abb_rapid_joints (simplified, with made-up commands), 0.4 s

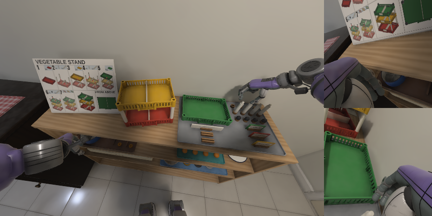R joints 67 73 -59 66 114 -63 -61, 472 -474 127, 0 0 -100, 73 68 0, 37, tips 15 21 125, 24 72 126, 7 73 125, -10 41 65. L joints 73 84 -104 137 17 -76 114, 305 345 42, 0 0 -100, -77 -64 0, 26, tips 15 -26 124, 24 -67 125, 6 -67 126, -10 -40 66. Torso joints 518. Base. Head -4 50. Camera 105 -6 530, 64 -5 -76, -7 -100 0
T_ROB_R: MoveAbsJ [67.4,72.7,-58.7,66.0,114.0,-62.8,-61.3], v10, fine, tool0;
T_ROB_R: g_MoveTo 36.9;
T_ROB_R: Set_thumb [14.9,20.8,124.7];
T_ROB_R: Set_index [24.1,72.4,125.7];
T_ROB_R: Set_middle [6.5,73.1,125.2];
T_ROB_R: Set_ring [-9.9,40.7,65.4];
T_ROB_L: MoveAbsJ [73.4,83.9,-103.7,136.5,17.0,-76.4,114.1], v10, fine, tool0;
T_ROB_L: g_MoveTo 25.7;
T_ROB_L: Set_thumb [15.2,-26.3,124.3];
T_ROB_L: Set_index [23.7,-67.1,125.3];
T_ROB_L: Set_middle [6.0,-66.9,125.6];
T_ROB_L: Set_ring [-9.8,-40.2,66.1];
Set_torso [518.0];
Set_base [0.0,0.0,0.0];
Set_head [-4.2,49.9];

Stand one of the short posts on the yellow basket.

T_ROB_R: MoveAbsJ [66.8,70.7,-61.4,63.0,115.9,-60.1,-64.5], v80, fine, tool0;
T_ROB_R: g_MoveTo 22.9;
T_ROB_R: Set_thumb [15.0,28.9,124.7];
T_ROB_R: Set_index [24.1,63.2,125.8];
T_ROB_R: Set_middle [6.5,67.2,125.2];
T_ROB_R: Set_ring [-9.9,40.5,65.1];
T_ROB_L: MoveAbsJ [73.5,84.1,-103.6,136.7,17.0,-76.4,114.0], v10, fine, tool0;
T_ROB_L: g_MoveTo 26.0;
T_ROB_L: Set_thumb [15.4,-26.4,124.3];
T_ROB_L: Set_index [23.3,-66.4,125.3];
T_ROB_L: Set_middle [5.6,-66.7,125.6];
T_ROB_L: Set_ring [-9.8,-40.2,66.2];
Set_base [0.1,0.0,0.0];
Set_head [-4.1,49.8];
